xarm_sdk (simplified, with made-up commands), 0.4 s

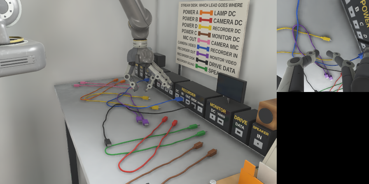R 554 -78 933, 1 -1 -100, 59 -81 2, 22, tips 0 -24 176, 30 125 157, 0 21 178, -30 124 157. Base. Camera -112 -824 1267, 62 71 -34, 75 -66 0
arm.set_servo_cartesian([554.4, -78.4, 932.8, 178.9, -0.2, 36.3])
arm.set_gripper_position(120)
arm.move_thumb(0.0, -23.7, 175.9)
arm.move_index(30.3, 125.1, 156.5)
arm.move_middle(0.0, 21.1, 177.9)
arm.move_ring(-30.3, 124.2, 157.4)
base.move(0.0, 0.0, 0.0)

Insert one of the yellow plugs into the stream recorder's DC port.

arm.set_servo_cartesian([542.7, -96.7, 934.2, 179.2, -0.3, 73.6])
arm.set_gripper_position(117)
arm.move_thumb(0.0, -23.3, 175.8)
arm.move_index(30.3, 125.0, 156.6)
arm.move_middle(0.0, 21.3, 177.8)
arm.move_ring(-30.3, 124.5, 157.2)
